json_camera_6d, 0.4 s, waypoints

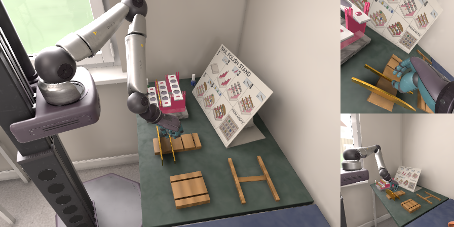R 3 91 980, 3 74 67, 99 -13 9, 15, tips 15 32 124, 24 62 126, 6 62 125, -10 40 66, -21 39 59. Base. Camera 1544, -3 -75 -67
{"arm": {"position": [0.003, 0.091, 0.980], "rotation": [-0.158, -0.661, 0.734, 0.987, -0.130, 0.095], "gripper": 0.015, "thumb": [0.015, 0.032, 0.124], "index": [0.024, 0.062, 0.126], "middle": [0.006, 0.062, 0.125], "ring": [-0.010, 0.040, 0.066], "little": [-0.021, 0.039, 0.059]}, "base": [0.000, 0.000, 0.000]}

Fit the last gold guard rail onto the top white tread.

{"arm": {"position": [0.003, 0.116, 0.998], "rotation": [-0.157, -0.657, 0.737, 0.987, -0.124, 0.100], "gripper": 0.015, "thumb": [0.015, 0.032, 0.124], "index": [0.024, 0.062, 0.126], "middle": [0.006, 0.062, 0.125], "ring": [-0.010, 0.040, 0.066], "little": [-0.021, 0.039, 0.059]}, "base": [0.000, 0.000, 0.000]}
